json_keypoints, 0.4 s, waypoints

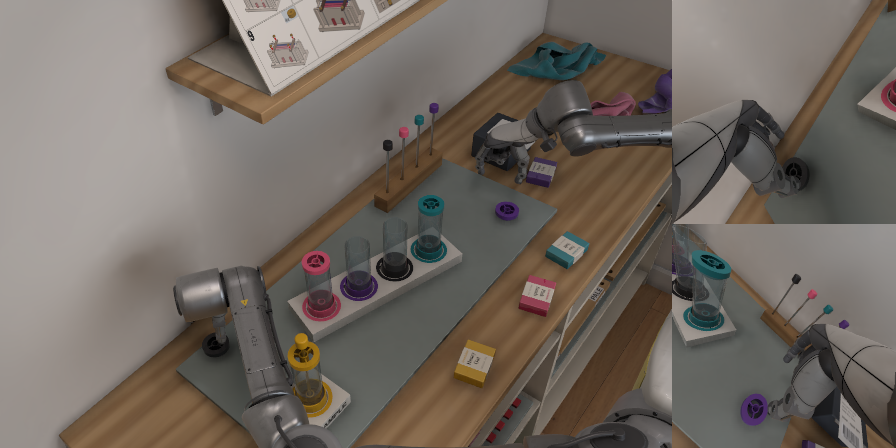R 580 -357 135, 0 0 -100, 98 18 0, 45, tips 12 9 134, 16 93 136, 7 47 80, -11 43 71. L 822 286 80, 0 0 -100, -87 50 0, 45, tips 12 -9 134, 16 -93 135, 7 -47 80, -11 -44 71. Base. Camera 92 701 1084, 50 -52 -69, -76 -64 -6
{"right": {"points": [580.2, -357.2, 255.2, 548.4, -363.2, 135.2, 612.1, -351.3, 135.2], "thumb": [11.8, 9.1, 133.8], "index": [16.2, 92.6, 135.7], "middle": [7.0, 47.5, 80.1], "ring": [-11.1, 43.4, 71.0]}, "left": {"points": [821.9, 286.2, 199.5, 793.9, 302.4, 79.5, 849.9, 270.2, 79.5], "thumb": [11.8, -9.3, 133.6], "index": [16.1, -92.9, 135.2], "middle": [7.1, -47.3, 79.9], "ring": [-10.7, -43.5, 71.1]}, "base": [0.0, 0.0, 0.000]}

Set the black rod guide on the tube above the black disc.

{"right": {"points": [580.1, -357.3, 255.2, 548.4, -363.3, 135.2, 612.0, -351.4, 135.3], "thumb": [11.7, 9.5, 133.9], "index": [16.3, 92.3, 135.7], "middle": [7.0, 47.5, 80.2], "ring": [-11.1, 43.3, 70.4]}, "left": {"points": [821.9, 305.4, 180.0, 793.8, 321.7, 60.0, 849.7, 289.5, 59.9], "thumb": [12.1, -9.3, 133.7], "index": [16.2, -93.0, 135.2], "middle": [7.1, -47.3, 79.2], "ring": [-10.7, -43.6, 70.5]}, "base": [0.0, -0.1, 0.000]}
